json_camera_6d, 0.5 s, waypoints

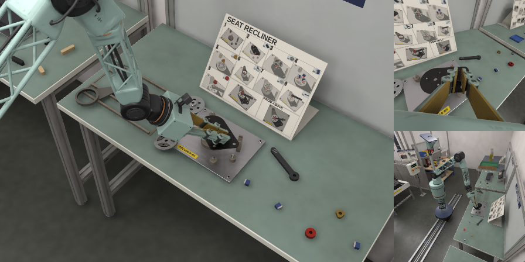R 78 15 1592, 75 29 60, 21 75 -63, 11. Base. Camera 2242, 0 -64 -77
{"arm": {"position": [0.078, 0.015, 1.592], "rotation": [0.631, -0.595, -0.497, 0.212, 0.749, -0.628], "gripper": 0.011}, "base": [0.000, 0.000, 0.000]}

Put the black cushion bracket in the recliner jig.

{"arm": {"position": [0.077, 0.022, 1.598], "rotation": [0.629, -0.588, -0.509, 0.228, 0.765, -0.602], "gripper": 0.000}, "base": [0.000, 0.000, 0.000]}
